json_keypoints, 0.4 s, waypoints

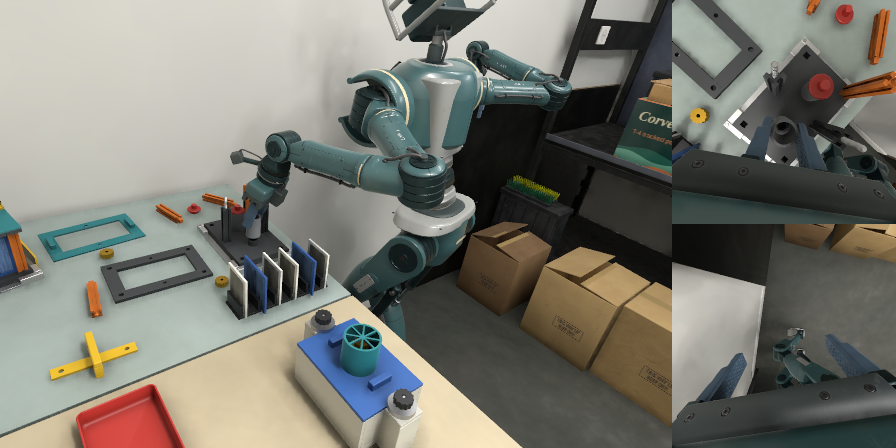R 101 -469 217, 0 0 -100, -98 -18 0, 110. L 169 484 87, 33 10 -94, 27 -96 -1, 33. Base. Camera -510 1113 613, 50 -71 -49, -78 -62 11
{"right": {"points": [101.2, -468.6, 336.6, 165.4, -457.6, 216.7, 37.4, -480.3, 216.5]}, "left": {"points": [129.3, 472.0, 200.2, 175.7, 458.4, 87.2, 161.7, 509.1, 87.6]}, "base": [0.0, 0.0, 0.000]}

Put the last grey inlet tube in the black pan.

{"right": {"points": [101.3, -468.6, 336.7, 165.5, -457.6, 216.7, 37.5, -480.3, 216.6]}, "left": {"points": [128.6, 473.2, 196.5, 171.4, 475.0, 84.0, 166.0, 494.3, 84.0]}, "base": [-0.2, 0.1, 0.000]}
